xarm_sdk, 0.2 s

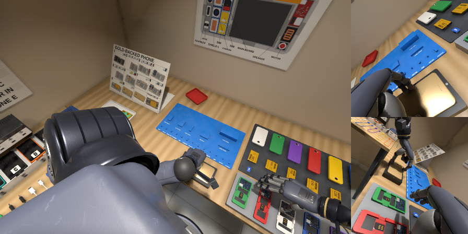R 460 -65 89, -4 26 -97, -13 96 26, 96, tips 15 -12 123, 21 106 124, 4 106 125, -13 107 122, -28 104 102. L 337 204 43, 2 1 -100, -95 -33 -2, 52, tips 15 -13 124, 24 -80 126, 6 -80 125, -10 -40 66, -21 -39 60. Base. Head 51 51. Camera 98 59 716, 39 49 -78, 78 -62 0
right.set_servo_cartesian([460.1, -65.3, 89.2, 165.0, -0.1, -172.4])
right.set_gripper_position(850)
right.move_thumb(15.0, -12.1, 123.1)
right.move_index(21.1, 105.7, 124.2)
right.move_middle(3.9, 106.3, 125.3)
right.move_ring(-12.5, 106.7, 121.6)
right.move_little(-28.2, 104.4, 102.2)
left.set_servo_cartesian([336.5, 204.4, 43.1, -178.6, 0.1, -71.0])
left.set_gripper_position(456)
left.move_thumb(15.0, -13.4, 124.4)
left.move_index(23.6, -80.0, 125.5)
left.move_middle(6.3, -79.9, 125.2)
left.move_ring(-10.1, -40.2, 65.9)
left.move_little(-21.4, -39.2, 59.8)
base.move(0.0, 0.0, 0.0)
head.move(51.5, 51.0)

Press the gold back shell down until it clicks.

right.set_servo_cartesian([460.1, -65.2, 89.3, 165.0, -0.1, -172.4])
right.move_thumb(14.9, -12.0, 123.1)
left.set_servo_cartesian([335.7, 205.0, 38.6, -178.8, 0.1, -71.0])
left.set_gripper_position(461)
left.move_thumb(15.1, -12.9, 124.4)
left.move_index(23.7, -79.6, 125.5)
left.move_middle(6.3, -79.5, 125.3)
left.move_ring(-10.2, -39.7, 65.8)
left.move_little(-21.1, -39.5, 59.6)
base.move(0.1, 0.1, 0.0)
head.move(51.3, 51.0)
